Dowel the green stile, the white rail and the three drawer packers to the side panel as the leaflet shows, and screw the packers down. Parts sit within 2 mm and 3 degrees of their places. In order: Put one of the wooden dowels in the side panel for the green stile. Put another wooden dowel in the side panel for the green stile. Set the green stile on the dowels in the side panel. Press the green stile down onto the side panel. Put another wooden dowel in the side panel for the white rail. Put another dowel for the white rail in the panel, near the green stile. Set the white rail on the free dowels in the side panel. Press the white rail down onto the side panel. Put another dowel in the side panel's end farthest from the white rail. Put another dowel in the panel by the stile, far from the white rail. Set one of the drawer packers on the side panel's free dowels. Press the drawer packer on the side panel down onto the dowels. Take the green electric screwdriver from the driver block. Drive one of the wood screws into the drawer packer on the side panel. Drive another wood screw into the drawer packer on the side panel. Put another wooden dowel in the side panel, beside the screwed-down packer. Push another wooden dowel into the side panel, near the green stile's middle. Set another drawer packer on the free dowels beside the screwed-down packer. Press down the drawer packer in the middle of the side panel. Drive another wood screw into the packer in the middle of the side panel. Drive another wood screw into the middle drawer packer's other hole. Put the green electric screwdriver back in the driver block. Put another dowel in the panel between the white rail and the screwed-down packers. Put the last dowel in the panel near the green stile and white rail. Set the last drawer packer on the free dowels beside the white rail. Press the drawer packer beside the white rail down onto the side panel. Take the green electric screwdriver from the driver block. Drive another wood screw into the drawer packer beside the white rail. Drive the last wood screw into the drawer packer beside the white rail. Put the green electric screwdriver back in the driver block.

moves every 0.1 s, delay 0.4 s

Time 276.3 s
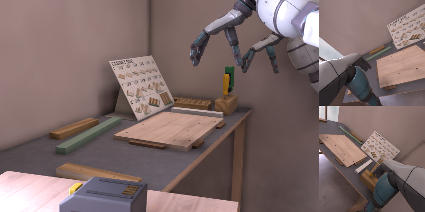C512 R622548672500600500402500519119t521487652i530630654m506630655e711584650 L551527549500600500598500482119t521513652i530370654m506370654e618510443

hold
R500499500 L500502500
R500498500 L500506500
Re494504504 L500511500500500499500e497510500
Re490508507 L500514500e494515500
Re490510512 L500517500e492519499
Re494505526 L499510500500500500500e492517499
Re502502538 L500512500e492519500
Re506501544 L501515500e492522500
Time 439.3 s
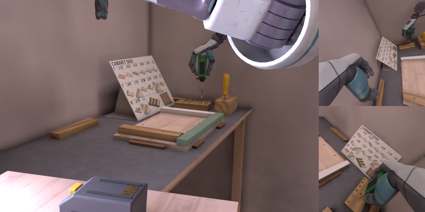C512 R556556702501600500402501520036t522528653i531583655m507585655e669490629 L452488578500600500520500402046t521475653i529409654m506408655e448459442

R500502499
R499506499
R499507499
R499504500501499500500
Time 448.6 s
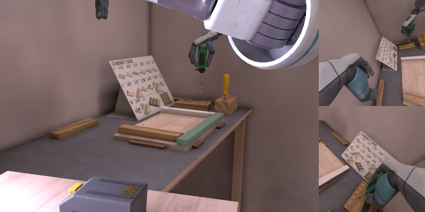C512 R555542698499600501402499520036t522528653i528583654m506585655e671485628 L452488578500600500520500402046t521475653i529409654m506408655e448459442

R466499442e487489501
R466499442e484488501
R466498442e480487501
R466499442e477488501
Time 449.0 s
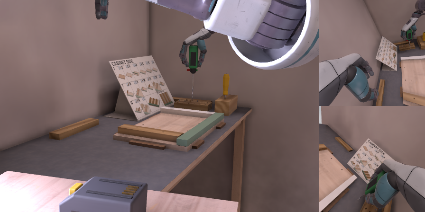C512 R540541675500600501402499520036t522528653i528583654m506585655e671480628 L452488578500600500520500402046t521475653i529409654m506408655e448460442

R465499442e472488501
R465499442e470487500
R466499442e466487499
R465497442e464487498
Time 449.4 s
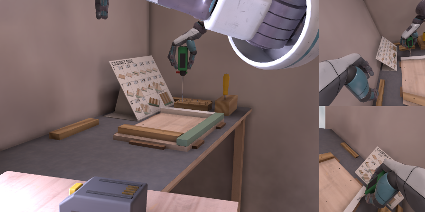C512 R526541651499600501402499520036t522528653i528583654m506585655e665475628 L452488578500600500520500402046t521475653i529409654m506408655e448460442

R466500442t501533490i501477492m500487495e461488497
R466499442e460490496
R465498443e457490494
R466499442e454491492
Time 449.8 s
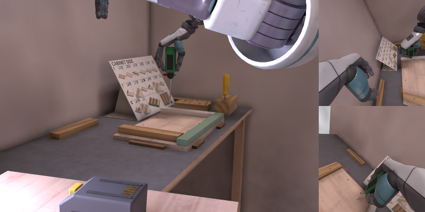C512 R512541627499600501402499520036t522528653i528583654m506585655e653469628 L452488578500600500520500402046t521475653i529409654m506408655e448459442

R466499442e453492490
R466498442e451492487
R467500445e453494486
R475507457e463500489
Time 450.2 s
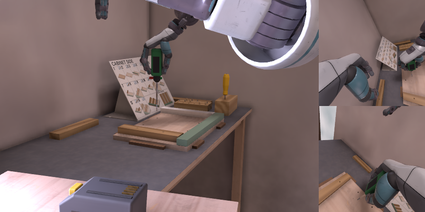C512 R497541602499600501402499520036t521528653i530583654m506585655e636465626 L452488578500600500520500402046t521475653i529409654m506408655e448459442

R484513473499500501500e474507493
R493515488e488508498
R498510497
R500505500
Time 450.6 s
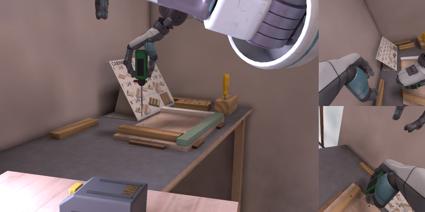C512 R483541579499600501402499519036t521528653i530583654m506585655e615462621 L452488578500600500520500402046t521475653i529409654m506408655e448459442

hold
hold
hold
R501502499
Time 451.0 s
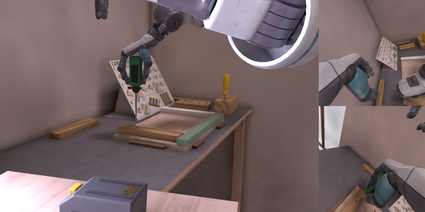C512 R480547574498600500402499520036t521528653i530583654m506585655e608464619 L452488578500600500520500402046t521475653i529409654m506408655e448459442

R501505499501499499500
R501507500
R500505500
R500504500
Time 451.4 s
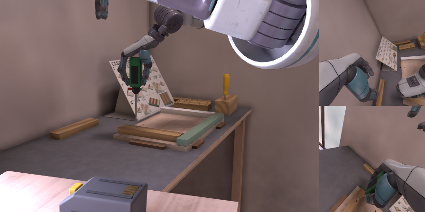C512 R480547574498600500402498519036t521528653i530583654m506585655e608465619 L452488578500600500520500402046t521475653i529409654m506408655e448459442

R500503500
hold
hold
hold
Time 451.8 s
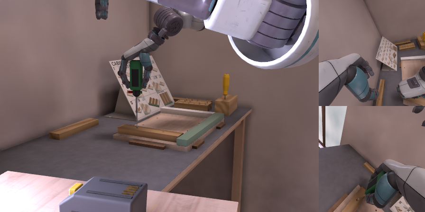C512 R480550574499600501402499519036t521528653i530583654m506585655e607466619 L452488578500600500520500402046t521475653i529409654m506408655e448459442

R500505499
R500512499
R500517500e497509501
R500515501e498507501
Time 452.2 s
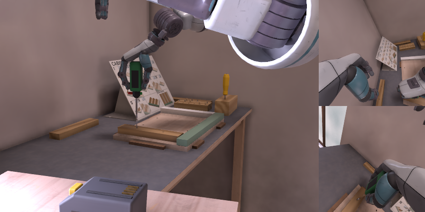C512 R480551574499600501402499519036t521528653i530583654m506585655e607467619 L452488578500600500520500402046t521475653i529409654m506408655e448459442

R501512500e497506500
R501510500e499506501
R501511501e499507501
Re499506501
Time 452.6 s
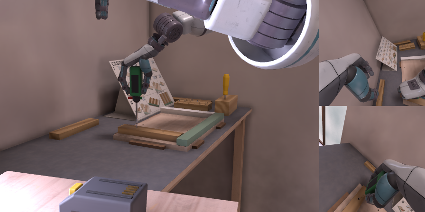C512 R480556574499600500402499519036t521528653i530583654m506585655e606470620 L452488578500600500520500402046t521475653i529409654m506408655e448459442

R500511502t505535490i499479493m500487496
R500511502
hold
R501512502
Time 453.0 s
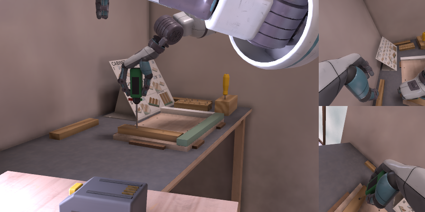C512 R480557573499600501402499518036t520528653i530583654m506585654e606471620 L452488577500600500520500402046t521475653i529409654m506408655e448460442

hold
hold
R500512502
hold
